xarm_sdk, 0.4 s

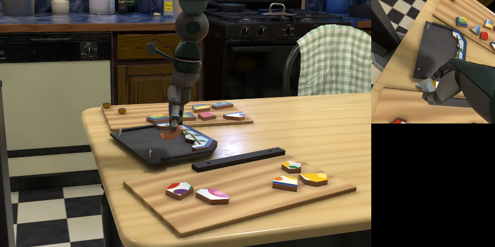R 394 -15 840, -8 -61 -79, -4 80 -60, 24, tips 15 20 124, 16 72 125, 7 45 63. Base. Camera 409 -1138 1198, 1 96 -29, 100 0 2
arm.set_servo_cartesian([393.9, -14.6, 839.7, -142.6, -5.2, 179.2])
arm.set_gripper_position(209)
arm.move_thumb(14.8, 20.0, 124.5)
arm.move_index(15.6, 72.1, 125.3)
arm.move_middle(6.5, 45.1, 62.8)
base.move(0.0, 0.0, 0.0)

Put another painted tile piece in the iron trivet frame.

arm.set_servo_cartesian([384.4, 52.0, 839.9, -150.6, -15.3, 222.2])
arm.set_gripper_position(75)
arm.move_thumb(16.2, 33.5, 122.2)
arm.move_index(17.1, 59.2, 123.2)
arm.move_middle(6.5, 45.1, 62.7)
